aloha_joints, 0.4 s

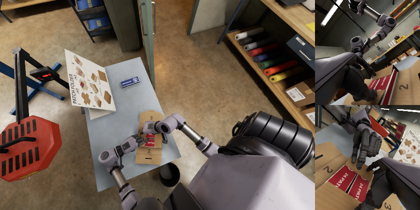R joints -23 0 111 -152 60 132, 316 -83 44, 2 3 -100, 76 65 3, 68, tips 14 -12 122, 25 99 125, 5 43 74, -11 40 66, -27 37 59. L joints 1 -3 66 -108 100 64, 299 -19 68, -19 -67 -72, 20 69 -69, 36, tips 15 -12 124, 24 -82 126, 5 -44 75, -11 -40 66, -27 -37 59. Torso joints 652. Base. Camera 199 -41 839, 25 -26 -93, -72 -69 0
[0.018, -0.057, 1.143, -1.885, 1.737, 1.118, 0.38, 0.015, -0.012, 0.124, 0.024, -0.082, 0.126, 0.005, -0.044, 0.075, -0.011, -0.040, 0.066, -0.027, -0.037, 0.059, -0.399, -0.001, 1.940, -2.649, 1.055, 2.298, 0.71, 0.014, -0.012, 0.122, 0.025, 0.099, 0.125, 0.005, 0.043, 0.074, -0.011, 0.040, 0.066, -0.027, 0.037, 0.059, 0.652, 0.000, 0.000, 0.000]

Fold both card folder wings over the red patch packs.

[0.017, -0.056, 1.138, -1.884, 1.736, 1.114, 0.48, 0.015, -0.002, 0.124, 0.024, -0.082, 0.126, 0.005, -0.043, 0.075, -0.011, -0.041, 0.066, -0.027, -0.037, 0.059, -0.398, -0.002, 1.942, -2.650, 1.057, 2.300, 0.61, 0.015, -0.003, 0.124, 0.025, 0.096, 0.126, 0.005, 0.043, 0.073, -0.011, 0.040, 0.066, -0.027, 0.038, 0.059, 0.651, 0.000, 0.000, 0.000]
